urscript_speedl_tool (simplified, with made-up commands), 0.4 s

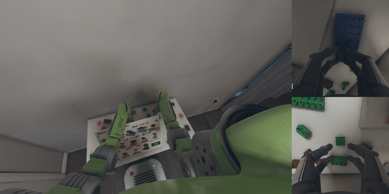R 117 848 437, 0 100 0, -95 0 -30, 37, tips 18 -27 146, 18 26 147, -18 27 146, -18 -27 147. L -141 866 363, 1 100 4, -64 -2 77, 7, tips 17 12 146, 18 -11 146, -18 -12 147, -18 16 147. Base. Camera 907, 0 81 59, 100 0 0

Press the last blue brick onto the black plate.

right: speedl(in_tool([0.000, 0.001, 0.053, 0.00, 0.00, 0.00]), a=5)
right: rq_move(204)
right: set_thumb([0.000, 0.017, -0.001])
right: set_index([0.000, -0.017, 0.000])
right: set_middle([0.000, -0.014, 0.000])
right: set_ring([0.000, 0.018, 0.000])
left: speedl(in_tool([-0.001, 0.001, -0.016, 0.00, 0.00, 0.00]), a=5)
left: rq_move(184)
left: set_thumb([-0.001, 0.119, 0.040])
left: set_index([0.000, -0.147, 0.066])
left: set_middle([0.000, -0.147, 0.065])
left: set_ring([0.000, 0.141, 0.064])
set_base([0.000, 0.000, 0.000])
